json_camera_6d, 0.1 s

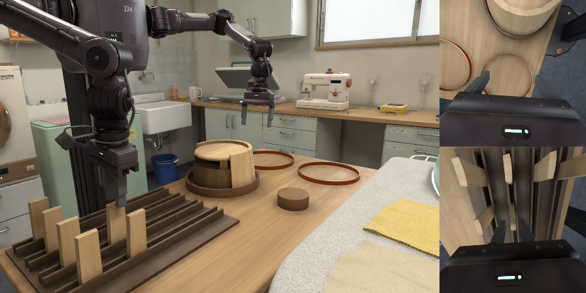R -220 109 652, -5 94 33, -75 -25 61, 30. L 144 -92 1213, -9 99 8, -84 -12 53, 100. Base. Camera 401, -3 -97 -26
{"right": {"position": [-0.220, 0.109, 0.652], "rotation": [-0.655, 0.215, -0.724, -0.753, -0.253, 0.607], "gripper": 0.030}, "left": {"position": [0.144, -0.092, 1.213], "rotation": [-0.534, 0.023, -0.845, -0.841, -0.121, 0.528], "gripper": 0.100}, "base": [0.000, 0.000, 0.000]}

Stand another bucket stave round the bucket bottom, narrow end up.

{"right": {"position": [-0.221, 0.112, 0.653], "rotation": [-0.655, 0.215, -0.724, -0.754, -0.252, 0.607], "gripper": 0.030}, "left": {"position": [0.143, -0.092, 1.213], "rotation": [-0.534, 0.022, -0.845, -0.841, -0.121, 0.528], "gripper": 0.100}, "base": [0.000, 0.000, 0.000]}
